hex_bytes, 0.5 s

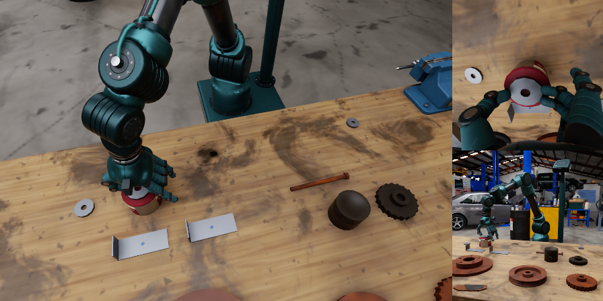R -214 568 296, -11 99 1, 99 11 11, 48, tips 0 -38 132, 35 79 145, 12 29 130, -12 29 130, -35 83 144. Camera 1544, 0 81 58, 100 0 0

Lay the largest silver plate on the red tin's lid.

8107ED75680080080094080075085980081B7F280087781E8008858218007E681A
